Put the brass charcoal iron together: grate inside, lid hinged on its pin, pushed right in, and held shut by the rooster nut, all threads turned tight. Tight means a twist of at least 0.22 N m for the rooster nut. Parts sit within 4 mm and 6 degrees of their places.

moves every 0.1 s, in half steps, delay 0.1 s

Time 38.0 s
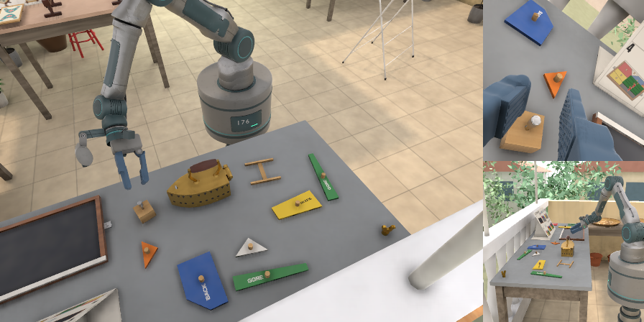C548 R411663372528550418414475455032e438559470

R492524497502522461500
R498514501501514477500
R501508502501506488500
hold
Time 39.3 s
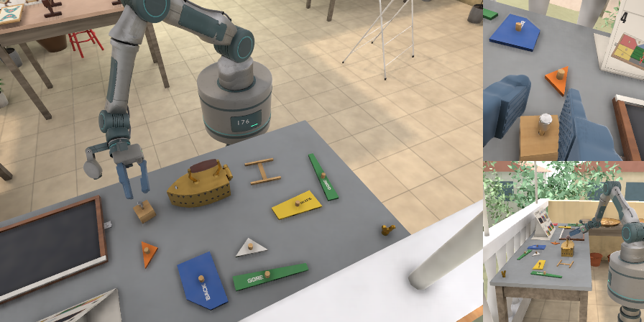C548 R410672369529544415405500468032e432568464

R509534486
R508528489
R507518492
R505508497
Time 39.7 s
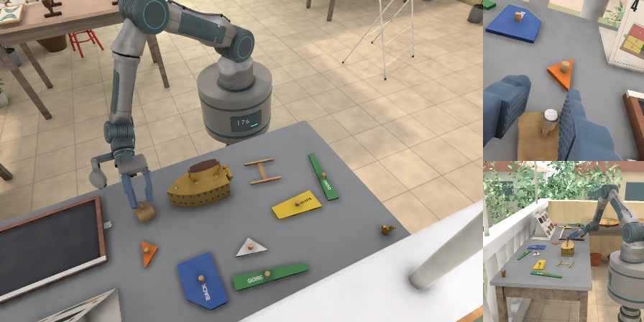C548 R412680366529544415405500468032e431574460

hold
hold
R499496503500500500468
hold
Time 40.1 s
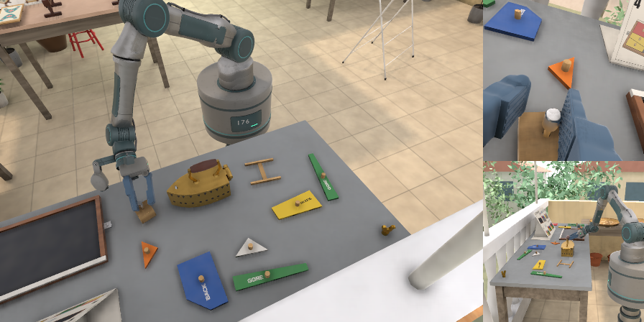C548 R412682365529544415405500468032e431575459

R501498502
hold
hold
hold
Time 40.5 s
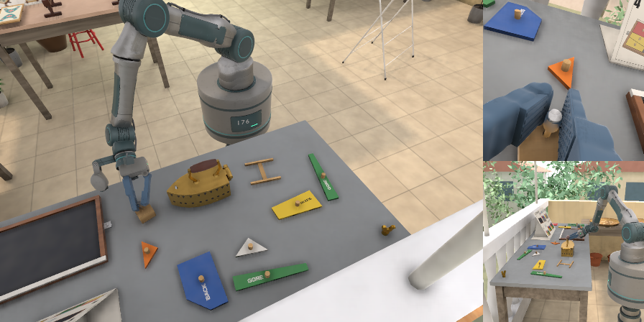C548 R412682365529544415405501468012e431575459

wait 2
R501488502
R501476502
R502456504
R502438504499500503500
R502422504499498507500
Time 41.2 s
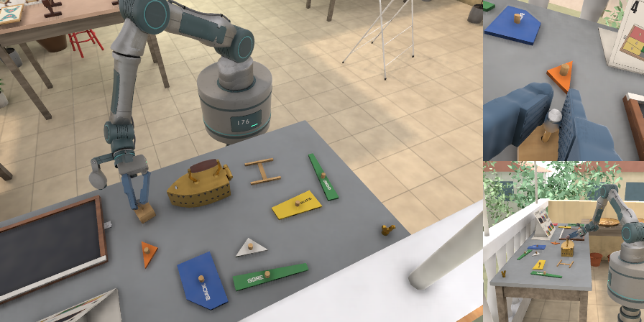C548 R412678365529544415405500468012e432572461

R505410506499492512500
R509396509498486522500
R514382513496480531500
R521372518496474540500
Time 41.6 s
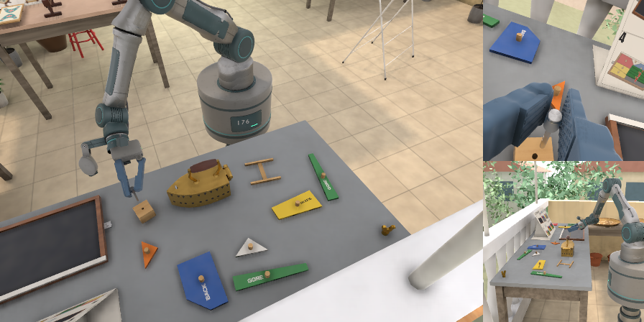C548 R413661366529546416407492464012e438561467

R527372526496470545500
R535378533496464549500
R544386541494458553500
R554398548493452556500
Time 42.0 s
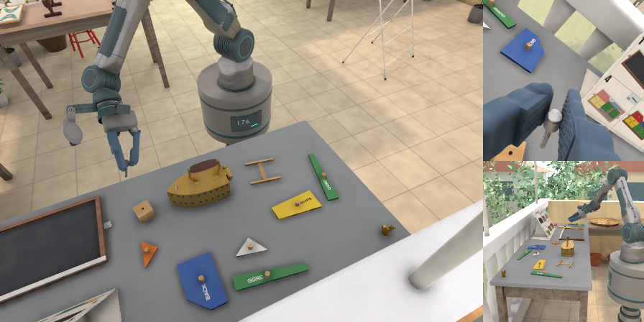C548 R418635371530553421423464447012e451545479

R562412555492448558500
R570432561492444558500
R572450566491442556500
R577468570490440555500
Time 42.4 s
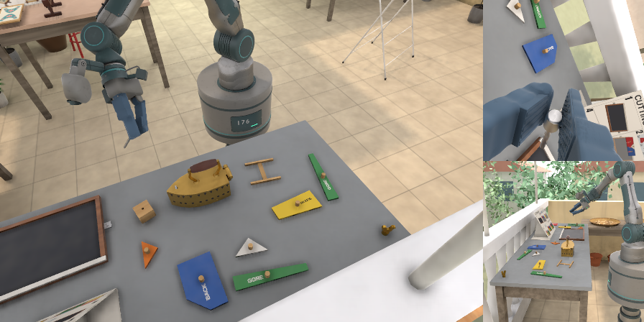C548 R430617381532562429467437430012e465535492

R582482575491438552500
R584498576492436549500
R583514574491434548500
R580534571490432546500
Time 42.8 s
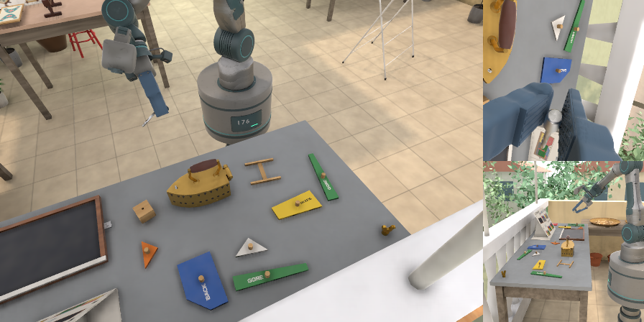C548 R446613396534571438523430433012e476530505

R576552569489432544500
R570574565489432540500
R563590562490434537500
R554604553490438532500
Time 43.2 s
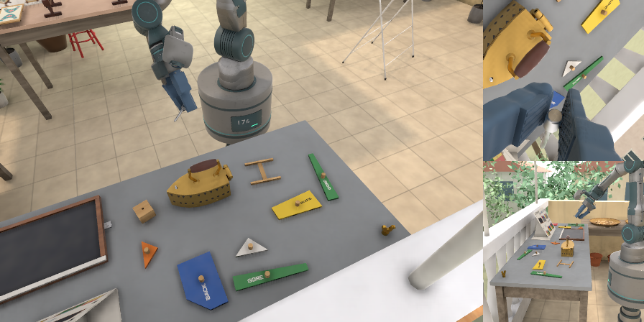C548 R462624409537578449571441461012e483528512

R545614544491442527500
R536620535491448522500
R529622530492454520500
R523622527493460517500
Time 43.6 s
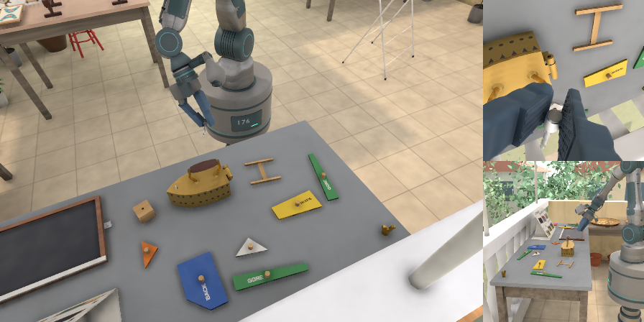C548 R471647417539583459590457498012e480530504

R517618520494464514500
R513606516495470512500
R508590512496476509500
R506568511495484507500
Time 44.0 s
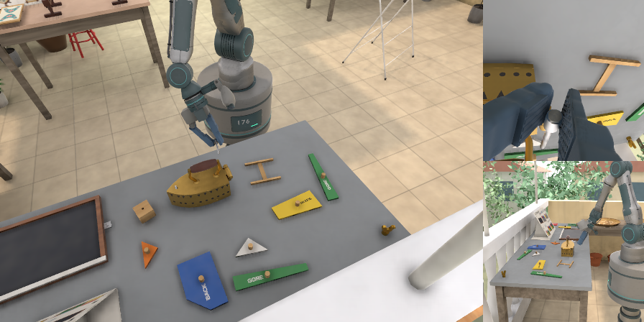C548 R475672421540585466591466524012e471536486

R504548507497488506500
R503526505497492504500
R502512504
R501504502
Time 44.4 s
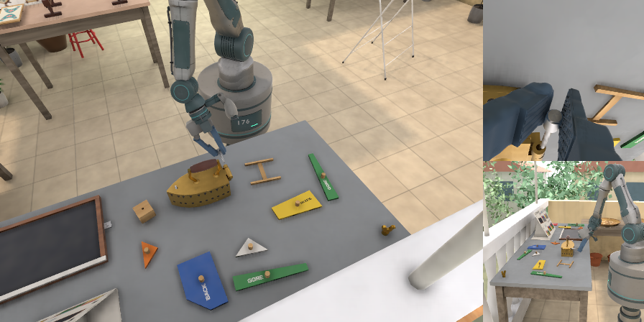C548 R476683422540586468590471534012e467541477

hold
hold
hold
hold
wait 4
